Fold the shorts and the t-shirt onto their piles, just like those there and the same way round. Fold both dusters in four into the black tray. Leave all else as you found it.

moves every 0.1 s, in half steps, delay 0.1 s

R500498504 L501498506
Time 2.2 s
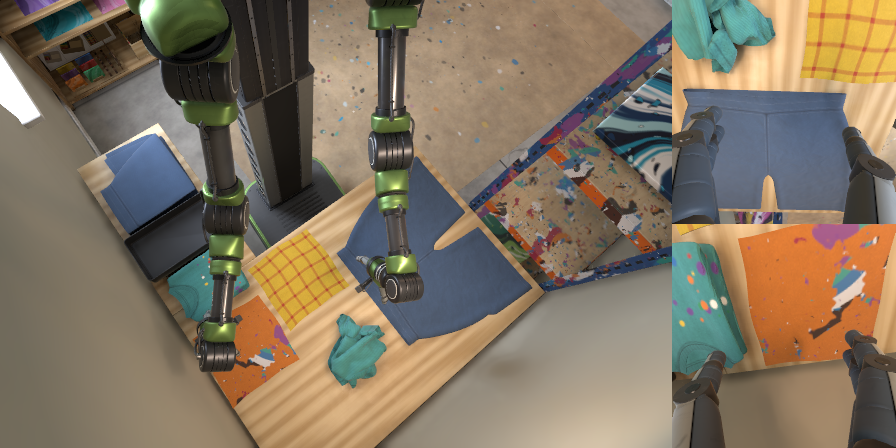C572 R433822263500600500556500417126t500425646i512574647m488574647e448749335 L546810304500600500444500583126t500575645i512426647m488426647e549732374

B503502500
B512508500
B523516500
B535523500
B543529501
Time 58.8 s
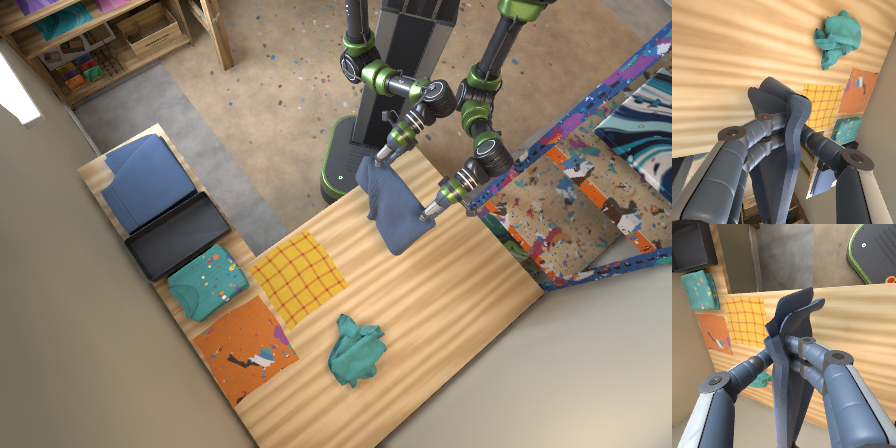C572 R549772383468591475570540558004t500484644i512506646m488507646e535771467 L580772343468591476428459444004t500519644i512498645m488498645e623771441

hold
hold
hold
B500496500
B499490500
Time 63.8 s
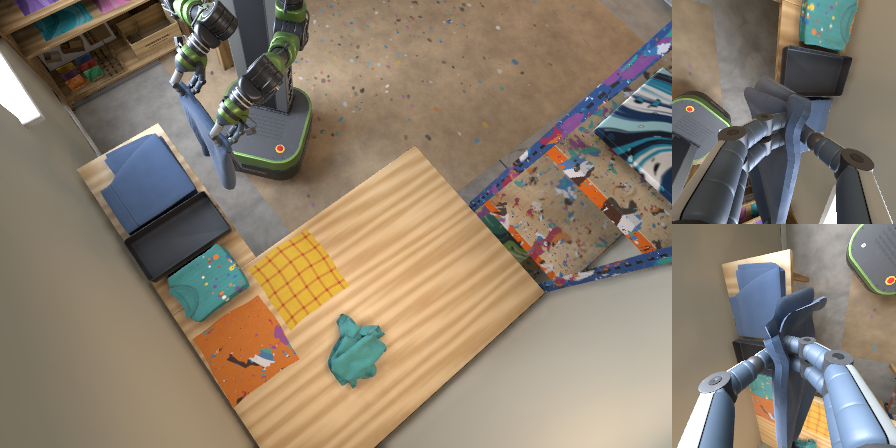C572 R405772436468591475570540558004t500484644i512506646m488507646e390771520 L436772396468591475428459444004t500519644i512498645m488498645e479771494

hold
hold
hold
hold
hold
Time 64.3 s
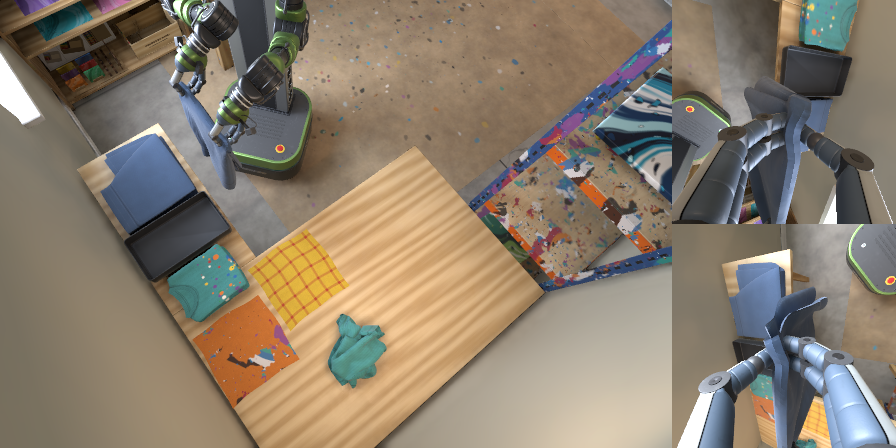C572 R405772436468591475570540558004t500484644i512506646m488507646e390771520 L436772396468591475428459444004t500519644i512498645m488498645e479771494

hold
hold
hold
hold
hold
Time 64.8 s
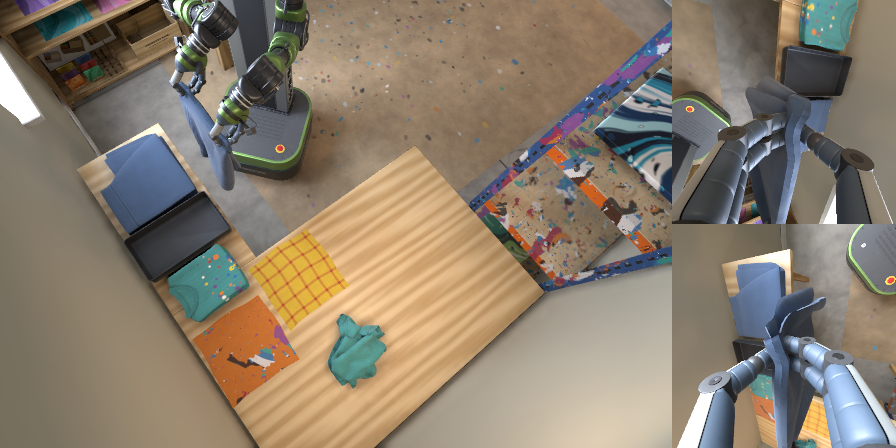C572 R405772436468591475570540558004t500484644i512506646m488507646e390771520 L436772396468591475428459444004t500519644i512498645m488498645e479771494

hold
hold
hold
hold
R488500508 L488500508
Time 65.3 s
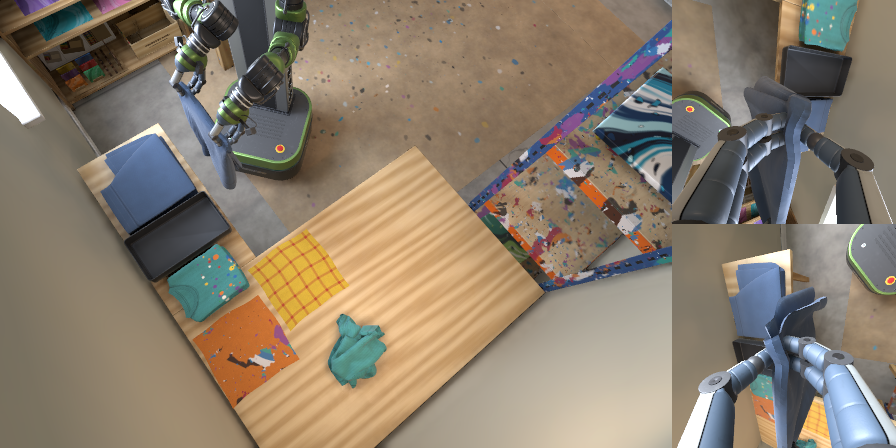C572 R405772436468591475570540558004t500484644i512506646m488507646e390771520 L436772396468591475428459444004t500519644i512498645m488498645e479771494

R474502511499500503500 L474500511499500503500
R455502516497500503500 L455502516497500503500
R440504518495500504500 L440502518495500504500
R430502516494500505500 L431502518495500504500
R428504515494500507500 L428502515494500505500
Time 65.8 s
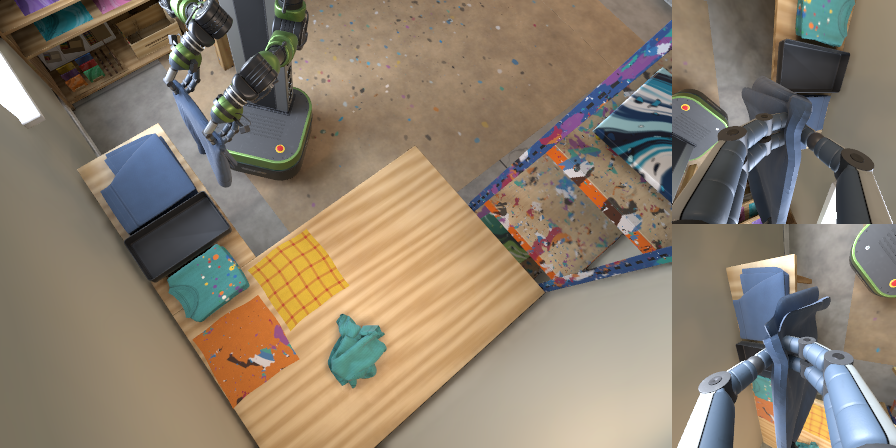C572 R399772438467591474570542558004t500484644i512506646m488507646e387772524 L430772398466591475428458444004t500519644i512498645m488498645e478772495

R425504509 L425502509494500507500
R427504504496502506500 L427504504
R428504500496502506500 L428504500496500506500
R430506494494502507500 L429504492496500506500
R429506488494500507500 L429504488494500507500
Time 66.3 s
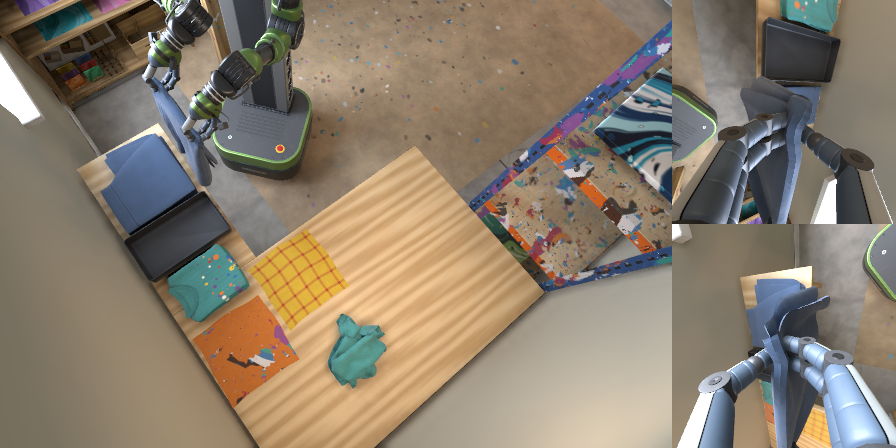C572 R384772439463589472569546556004t500484644i512506646m488507646e380774531 L415773399463589472430454445004t500519644i512498645m488498645e475772496

R431506483494500507500 L431502483
R433504477 L433502477494500505500
R435504472494500505500 L435504472494500505500
R436504470494500505500 L438504469494500507500
R437506467494500507500 L437506467496500506500
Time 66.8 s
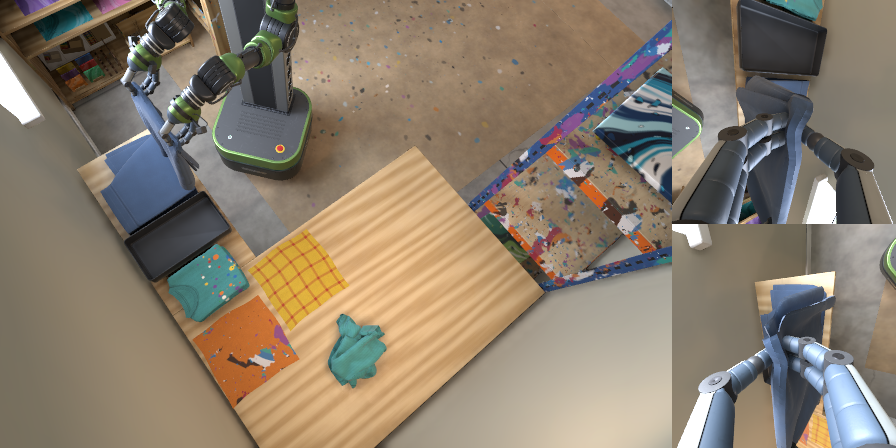C572 R369773435460586469567550555004t500484644i512506646m488506646e377774534 L400773395460586469432450447004t500519644i512498645m488498645e470770492

R437506467496500506500 L439504466496500506500
R437504467496500506500 L439504466
R439504466495500504500 L439504466495500504500
R439504466495500504500 L439504466495500504500
R439504466495500504500 L439504466496500506500
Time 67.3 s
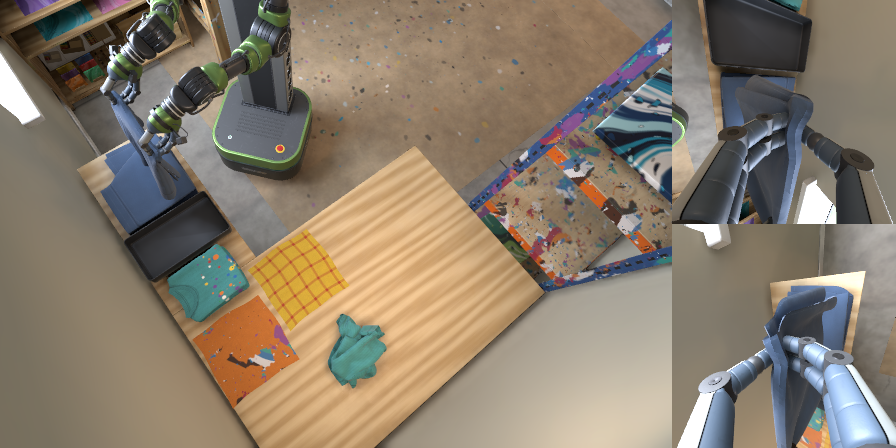C572 R355774427457584467565554553004t500484644i512506646m488506646e377774532 L386774387458584467433446448004t500519644i512498645m488498645e464767484

R439504466495500504500 L441504465496500506500
R441504465496500506500 L440504463496500506500
R440504463496500506500 L440504463495500504500
R440506463496500506500 L440506463495500504500
R440506463495500504500 L441506465495500504500
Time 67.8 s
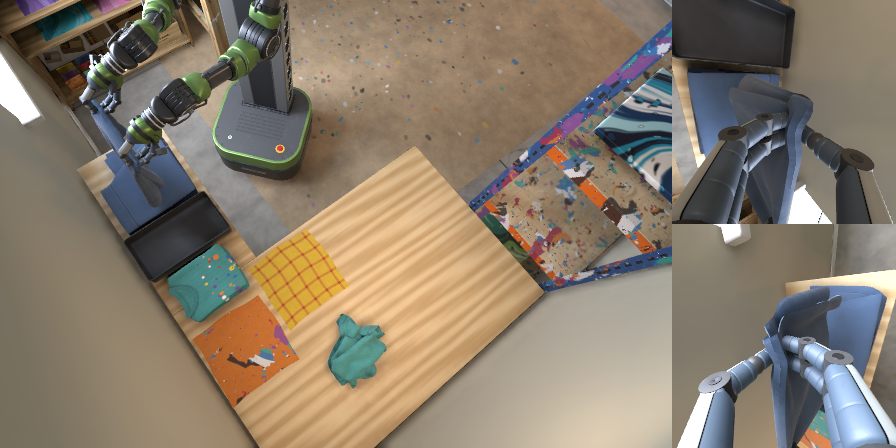C572 R342775419454582465563557552004t500484644i512506646m488506646e376773528 L373775379455582465435443450004t500519644i512498645m488498645e457762477

R440506463495500504500 L442506464496500506500
R442506463495500504500 L442504464496500506500
R442506463496500506500 L442504463495500504500
R443506462495500504500 L442506463495500504500
R443506462495500504500 L443506460495500504500
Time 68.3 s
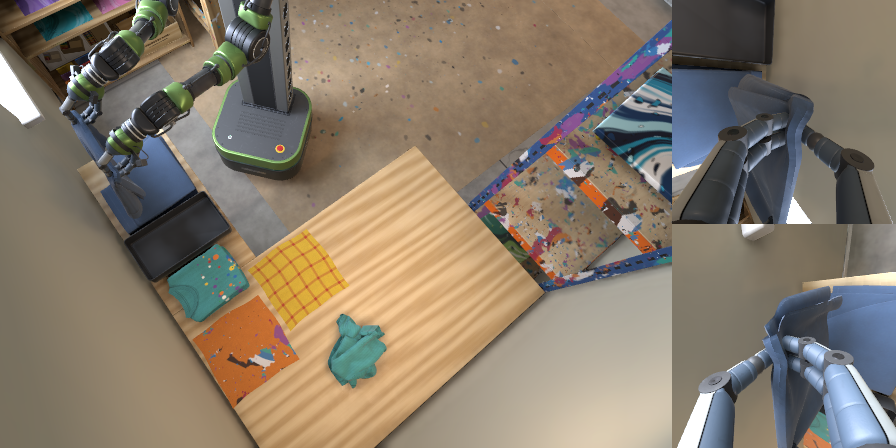C572 R329777411452580463562560551004t500484644i512506646m488506646e374772521 L360777371452580463437440451004t500519644i512498645m488498645e449755470

R443506462495500504500 L443508460
R443508462 L443506460495500504500
R445508461496500506500 L446508463
R454508466 L455506468495500504500
R464506474 L469506474
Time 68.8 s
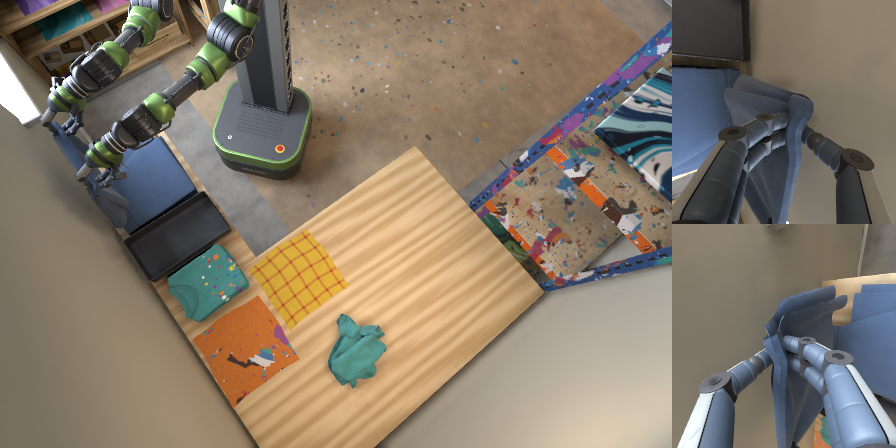C572 R317778402450578462560563549004t500484644i512506646m488506646e370770514 L347779362450578462438437453004t500519644i512499645m488498645e439742460

L485502485
R494500496 L498500495499498503500
hold
R503500503498500501500
hold
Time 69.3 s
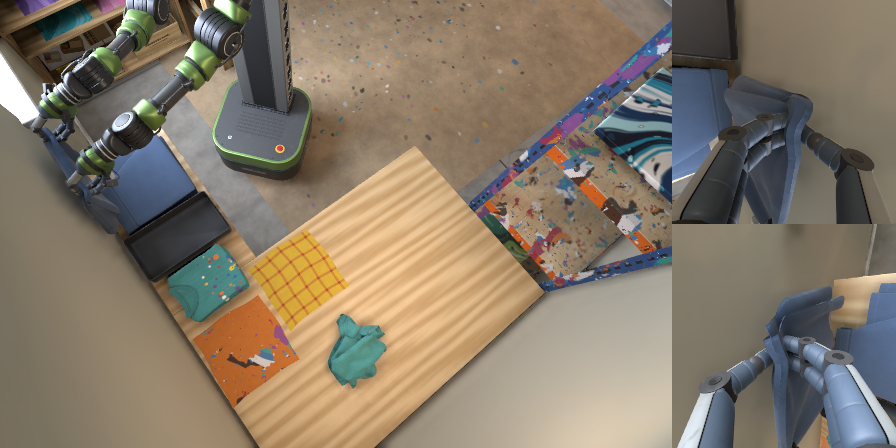C572 R312779398449577461559564549004t500484644i512506646m488506646e369769511 L343780358449577461439436453004t500519644i512499645m488498645e435734456

hold
hold
hold
hold
R505496502 L507496506
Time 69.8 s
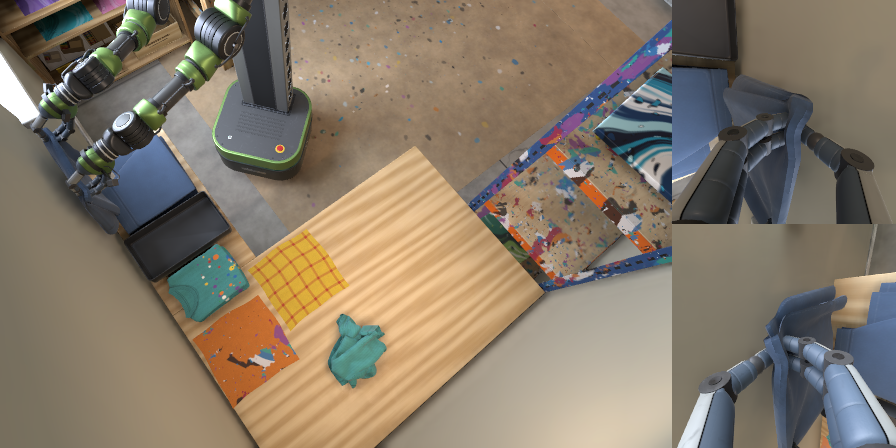C572 R312779398449577461559564549004t500484644i512506646m488506646e369769511 L343780358449576460440436453004t500519644i512499645m488498645e435734456

L509496505
L509496505
hold
hold
R503500503
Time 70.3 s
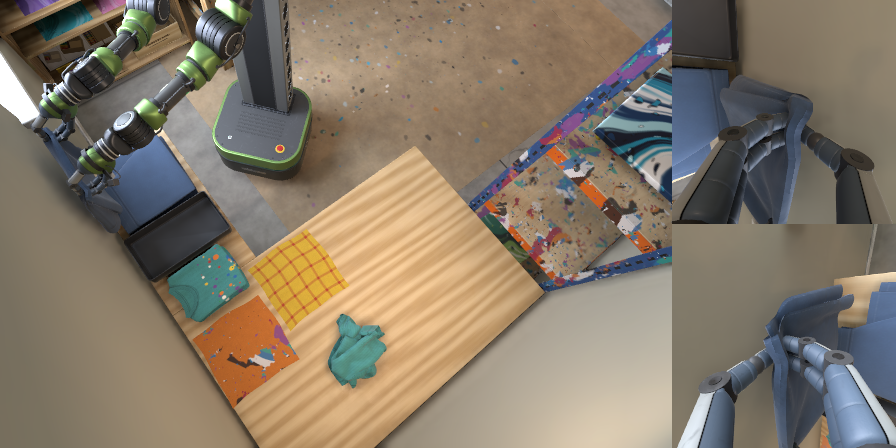C572 R312779398449577461559564549004t500484644i512506646m488506646e369769511 L343779358449576460439436453004t500519644i512499645m488498645e436735456

hold
hold
hold
hold
hold
